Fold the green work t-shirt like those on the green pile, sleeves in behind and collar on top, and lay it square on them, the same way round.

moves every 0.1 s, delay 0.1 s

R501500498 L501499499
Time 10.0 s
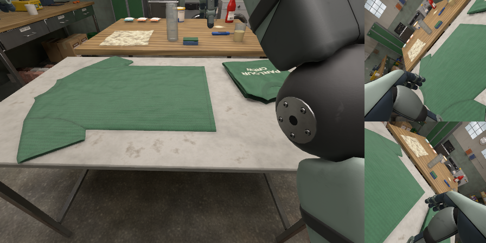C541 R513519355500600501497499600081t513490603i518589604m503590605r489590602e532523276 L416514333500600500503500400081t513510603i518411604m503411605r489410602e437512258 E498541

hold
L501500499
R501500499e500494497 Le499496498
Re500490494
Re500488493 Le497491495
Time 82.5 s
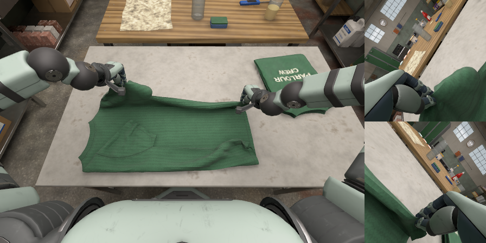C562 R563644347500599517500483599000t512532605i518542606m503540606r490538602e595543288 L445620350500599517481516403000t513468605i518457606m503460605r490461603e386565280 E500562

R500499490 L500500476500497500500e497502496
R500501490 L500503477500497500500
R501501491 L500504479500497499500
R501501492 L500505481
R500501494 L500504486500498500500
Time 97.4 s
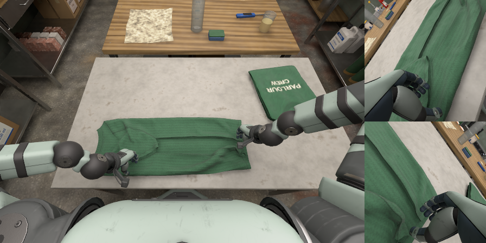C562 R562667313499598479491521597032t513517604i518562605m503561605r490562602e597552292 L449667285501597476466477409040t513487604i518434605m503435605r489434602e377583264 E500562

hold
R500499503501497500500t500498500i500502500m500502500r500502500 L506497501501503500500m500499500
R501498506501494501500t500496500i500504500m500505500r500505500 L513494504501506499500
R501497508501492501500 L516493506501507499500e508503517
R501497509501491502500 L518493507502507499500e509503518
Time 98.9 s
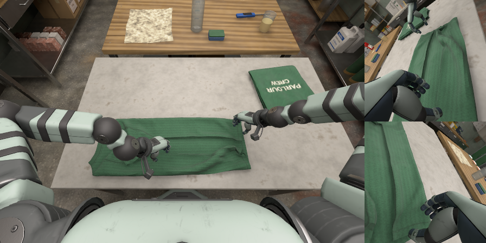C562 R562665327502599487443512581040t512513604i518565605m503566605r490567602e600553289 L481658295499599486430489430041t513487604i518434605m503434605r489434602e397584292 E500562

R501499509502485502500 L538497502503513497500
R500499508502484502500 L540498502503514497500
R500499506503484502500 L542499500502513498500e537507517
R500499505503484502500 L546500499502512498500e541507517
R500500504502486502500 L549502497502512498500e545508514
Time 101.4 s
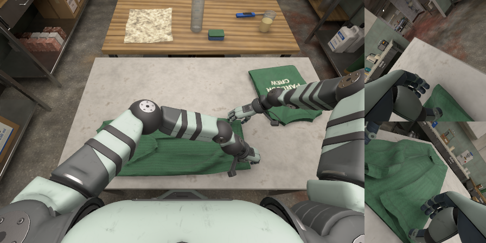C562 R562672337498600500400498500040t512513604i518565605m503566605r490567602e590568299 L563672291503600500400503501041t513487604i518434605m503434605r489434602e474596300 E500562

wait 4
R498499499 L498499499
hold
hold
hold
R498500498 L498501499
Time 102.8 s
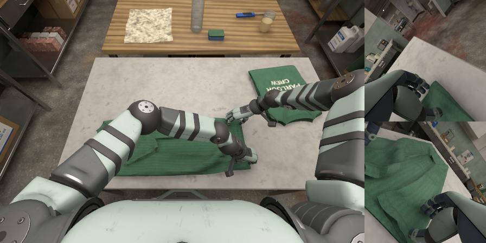C562 R561674337498600500400498500040t512513604i518565605m503566605r490567602e589570299 L562674291503600500400503500041t513487604i518434605m503434605r489434602e473597300 E500562

R498506499 L498507499
R499505499 L499507499
R499505498 L499506499
R499505499 L499505499
R499504499 L499505499
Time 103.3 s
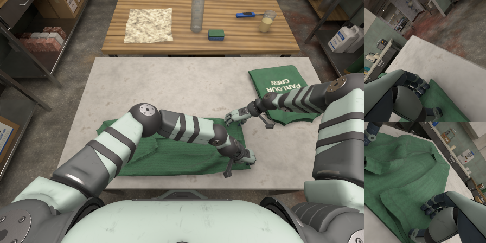C562 R560678337498600500400498500040t512513604i518565605m503566605r490567602e589573300 L561678291503600500400503500041t513487604i518434605m503434605r489434602e473599300 E500562

R499503499 L499504499e500506497
hold
R500503499
Lm501500500
Li500499500
Rt500503500i500498500m500498500r500499500 Lt501498500i500501500m500502500r500502500
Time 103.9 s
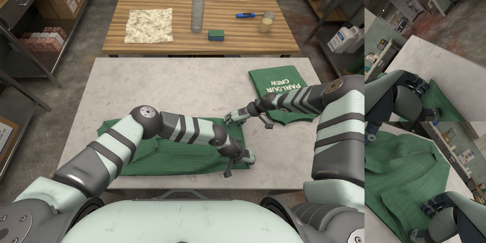C562 R560679338498600500400498500040t513513604i518565605m503566605r490567602e589574301 L562679292503600500400503500040t512487604i518435605m504434605r489434602e473601299 E500562

R498503498t500506500i500495500m500495500r500495500 L497503499t501495500i500505500m500505500r500505500
R497502498 L496502499
R497502498i500495500m500495500r500495500 L495502499i500505500m500504500r500505500
R496502498t500505500i500494500m500495500r500495500 L495502500t500496500i500505500m500504500r500505500
R496502498m500495500 L495502499t500496500i500505500m500504500r500505500
R496502498t500504500i500494500m500495500r500496500 L495502499t500496500i500505500m500504500r500505500
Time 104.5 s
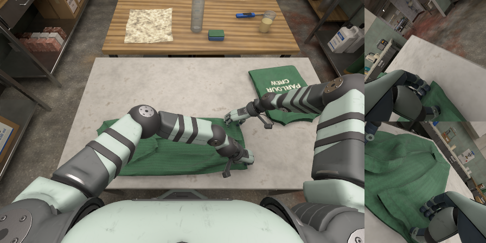C562 R559678338498600500400498500031t513516604i518559606m503560605r490561602e588574301 L561679292503600500400503500031t512483604i517440605m503439605r489441602e472601300 E500562

R496502498t500505500i500494500m500495500r500496500 L495502499t501496500i500505500m500504500r500505500
R496502498t500505500i500494500m500495500r500496500 L495502500t501496500i500505500m500504500r500505500
R496502498t500505500i500493500m500495500r500496500 L495503500t501496500i500505500m500504500r500506500
R496502498t500506500i500493500m500495500r500496500 L495503500t501496500i500506500m500504500r500506500
R496502498t500506500i500493500m500495500r500496500 L494503500t500496500i500506499m500504500r500506500
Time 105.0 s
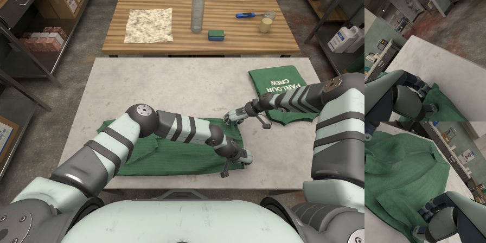C562 R558678338498600500400498500021t512520605i518552606m503554605r490555602e587574301 L559679292503600500400503501021t512479604i518446606m503444605r489448602e471601300 E500562

R496503498t500506500i500492499m500495500r500496500 L494503499t500496500i500507499m500504500r500506500
R496503498t501507500i500492499m500494500r500496500 L494503499t500496500i500507499m500505500r500506500
R497502498t501503499i499492498m500494500r500496500 L495503500t500496500i500505500r500506499
R498503498m500494500r500495500 L496503500t501496500i500505500m500505500r500507499
R498503498m500494500r500495500 L496503500t501495500i500506499m500505500
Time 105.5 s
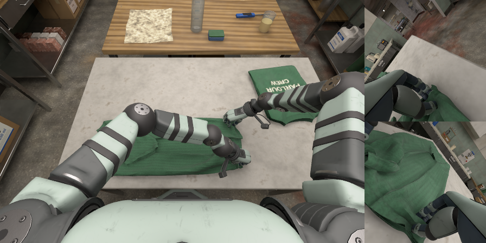C562 R556678338498600500400498500009t512522606i518543606m503546606r490548602e587573302 L558679292503600500400503500010t512474604i518453606m503449605r489457603e469600301 E500562

Rm500494499r500495500 Lt500494500i500507499m500505500
Rt502519495i499491496m500496497r500493500 Lt500499499i500507498m500506499
Rt503533487i498483491m501492494r500494500 Lt500499499i500502499m500506499
Rt505542478i497478487m501490493 Lm500506499
Lm500506500r501501500
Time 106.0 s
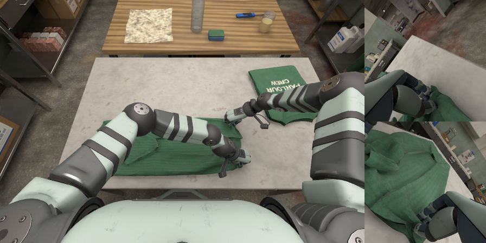C562 R556678338498600500400498500003t513524604i517539604m503540604r489541603e587574302 L558679292503600500400503501007t512475605i518457606m503454606r489461602e469600301 E500562

Lt501491498i499504499m500503499
Rt505539478i496477486m500489494 Lt502476492i498513495m501506496
Lt505463482i497521490m501510493
Rt505539478m500488494 Lt506460478i498524487m501512493
Rt505540478 Lm502511494
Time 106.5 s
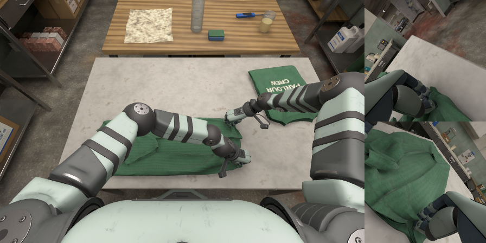C562 R556678338498600500400498500001t513526604i518540605m504540605r489541603e587574302 L558679291503600500400503501003t512473605i516457605m503457605r489461603e469600301 E500562

Rm501488493 Lt506461477i497525486m502511495
hold
Rm501488493 Lm501511494
R500501498 Lt506460477m501511494
R498497498 L495498499
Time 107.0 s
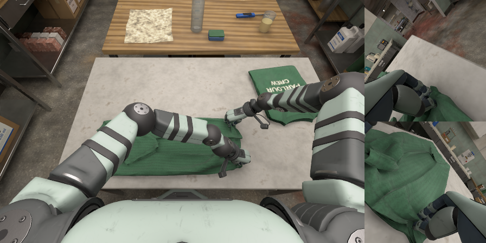C562 R556678338498600500400498500001t513527604i518540605m503540605r489540603e587574302 L558679292503600500400503500001t513472605i518457606m504460604r489461603e469600301 E500562

R496493499 L493493499500500501500
R493488499500500499500t505540477 L492488499t505460476i496526485m501512493
R491484499 L491484498500500501500
R490482499500500499500 L490481498
R490481499500500499500 L490480498501500501500e491489506
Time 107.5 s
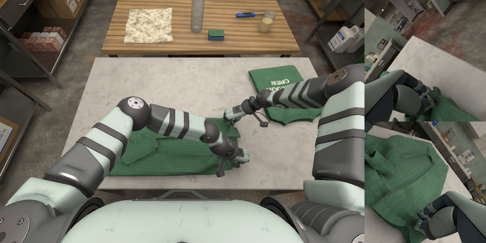C562 R553673337499600500400499500001t513527604i518541605m503540605r489539603e585568301 L554673291501600500400501500000t513470604i518457606m503459605r490462603e466597303 E500562

R489480499500500499500 L489479498500500501500e490489506
R488479499500500499500 L488479499500500501500e490488506
R487477499 L487477499500500501500e489487506
R487476499 L486476498
R486475498e499483496 L486475498
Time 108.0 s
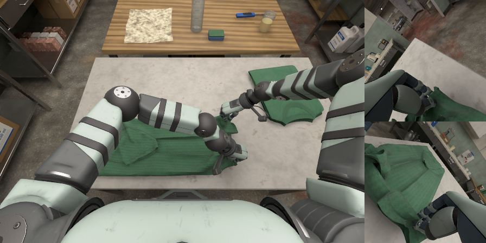C562 R548663337500600500400500500001t513527604i518541605m503540605r489539603e583558301 L548663291500600500400500500000t513470604i518457606m503459605r490462603e460590306 E500562

R485474498 L485475499
R485474499 L485475499
R484474499 L484474499
R484474498 L483474499
R483474498 L483474499
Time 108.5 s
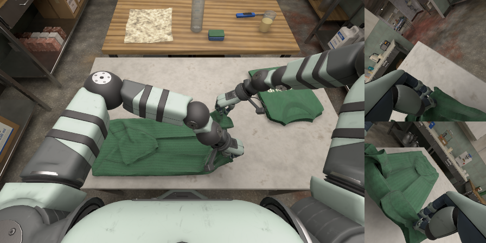C562 R539648337500600500400500500001t513527604i518541605m503540605r489539603e582547298 L540648291500600500400500500000t513470604i518457606m503459605r490462603e453581309 E500562

R483475499 L483475498
R483476498e496493499 L483476498e483487501
R483477498i496476485e494488496 L483478499
R483477498e492488497 L483479499
R484479498 L483479498
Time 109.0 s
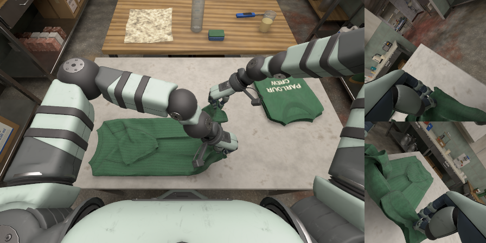C562 R532636337500600500400500500001t513527604i518541605m503540605r489539603e579538295 L532636290500600500400500500000t513470604i518457606m503459605r490462603e444572310 E500562

R484481498 L484480498
R485482499 L485482499i496527485
R487484499 L487484499
R488486498 L488486498
R489488498 L490488498m501513493
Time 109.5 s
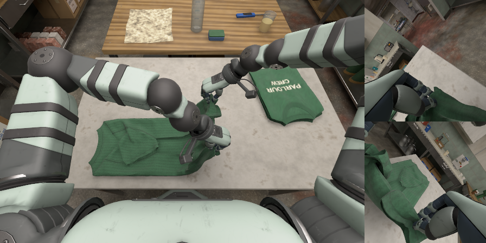C562 R523626337500600500400500500001t513527604i518541605m503540605r489539603e576532293 L524626290500600500400500501000t513470604i518457606m503459605r490462603e436564309 E500562

R494493499 L494493499
R498497499
hold
Lt505460476
hold
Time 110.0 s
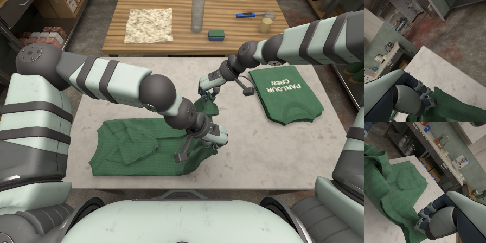C562 R521623337500600500400500500001t513527604i518541605m503540605r489539603e575531292 L522623290500600500400500501000t513470604i518457606m504459606r490462602e433562308 E500562

hold
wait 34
B500502500
B500509500
B500521500
B500535500
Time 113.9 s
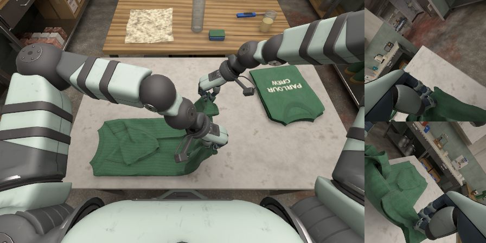C562 R520624337499600500400499500001t513527604i518541605m503540605r489539603e574531292 L521623290499600500400499501000t513470605i518457606m504459606r490462602e433562308 E500562

B500547500
B500555500
R496499499500500499500 B500559501
B500560501
B500555500
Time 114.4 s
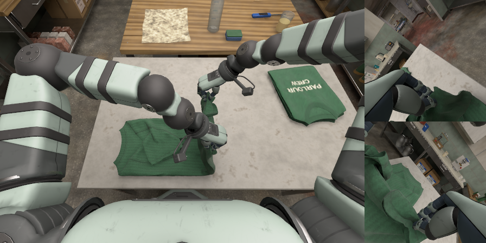C562 R521623337500600500400500500001t513527604i518541605m503540605r489539603e578531292 L522623290500600499400500501000t513470605i518457606m504459606r490462602e437562308 E500562

B500549500
B500540500
B500529500
B500515500
hold
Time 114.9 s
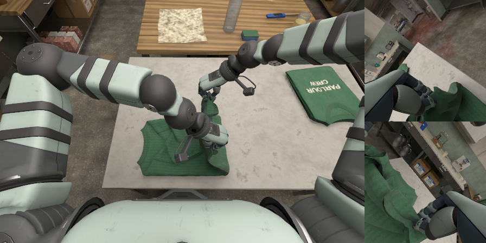C562 R522623337501600500400501500001t513527604i518541605m503540605r489539603e576531292 L522623290500600500400500501000t513470605i518457606m504459606r490462602e435562308 E500562

hold
hold
L499499498501500500500
hold
L496499499
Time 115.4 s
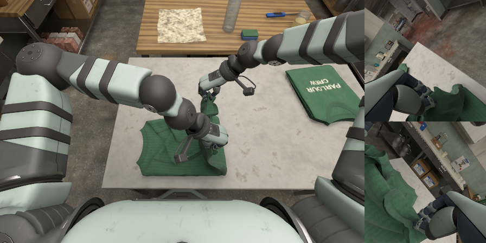C562 R521624337500600500400500500001t513527604i518541605m503540605r489539603e573531292 L521623290500600500400500501000t513470605i518457606m504459606r490462602e432562308 E500562

hold
hold
hold
hold
hold
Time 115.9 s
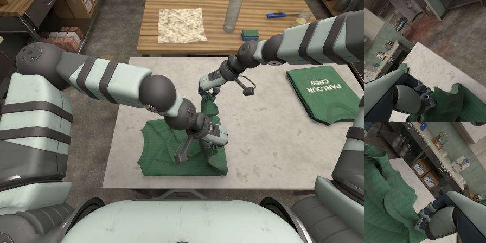C562 R521624337500600500400500500001t513527604i518541605m503540605r489539603e574531292 L522623290500600500400500501000t513470605i518457606m504459606r490462602e434562308 E500562

hold
hold
hold
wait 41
R495501499 L495502499
R490504498 L490504498
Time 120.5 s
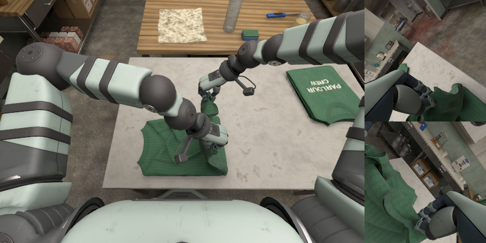C562 R521623337500600500400500500001t513527604i518541605m503540605r489539603e575531292 L522623290500600500400500501000t513470605i518457606m504459606r490462602e434562308 E500562

R487506498 L486506498
R485506499 L485507499
R484507499 L485508499
R484509498 L484509498
R483510498 L482510498
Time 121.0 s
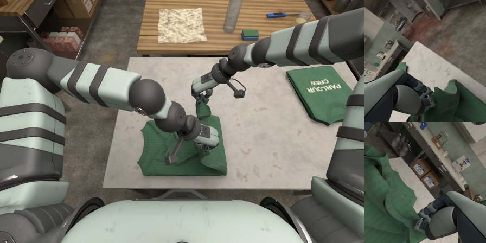C562 R515627337500600500400500500001t513527604i518541605m503540605r489539603e570533295 L515627290500600500400500501000t513470605i518457606m504459606r490462602e427564307 E500562

R482511499 L481511498
R481513498 L480513498
R480514498 L480515498e479516493
R479515498 L480516499e478517492
R479516498 L479517499e476516489
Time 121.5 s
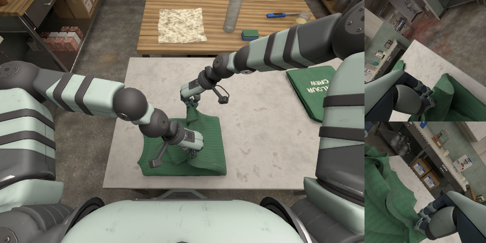C562 R505634336500600500400500500001t513527604i518541605m503540605r489539603e564538300 L505634290500600500400500500000t513470605i518457606m504459606r490462602e416571304 E500562

R479518498 L479518498
R479518499 L479518498
R479520498 L478520498
R479521498 L478522498
R480522498 L479523498
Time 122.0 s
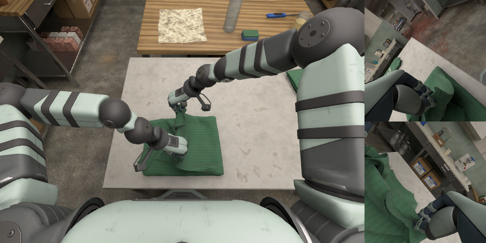C562 R493644336500600500400500500001t513527604i518541605m503540605r489539603e555546305 L494644289500600500400500500000t513470605i518457606m504459606r490462602e404578297 E500562

R481523498 L481523498
R482523498 L483523498
R483522498 L484523499e486516483
R485521499 L485522499
R487521499 L487521498
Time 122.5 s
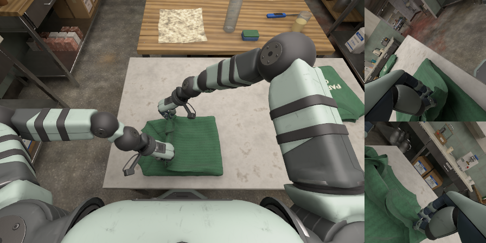C562 R483657336500600500400500500001t513527604i518541605m503540605r489539603e546558308 L484657289500600500400500500000t513470605i518457606m504459606r490462602e394586288 E500562

R490520499 L488520498
R491519498 L490519499
R492518498 L492518499
R493517499 L493517499
R494515499 L494515499
